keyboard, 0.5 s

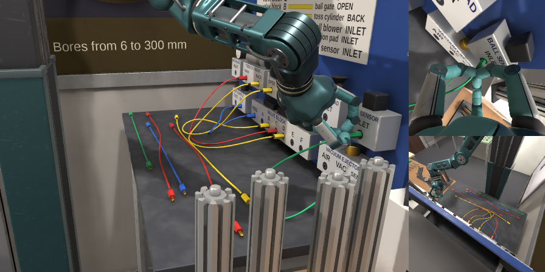R 264 224 637, 74 65 15, 48 -36 -80, 0, tips 0 -9 137, 5 3 134, -8 5 137. Base. Camera 375, 0 34 94, 100 -1 0

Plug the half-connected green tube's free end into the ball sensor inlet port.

> a14 r11 s4 z24 thumb 0 -25 12 index 25 14 16 middle -28 16 18 B 0 0 0.1
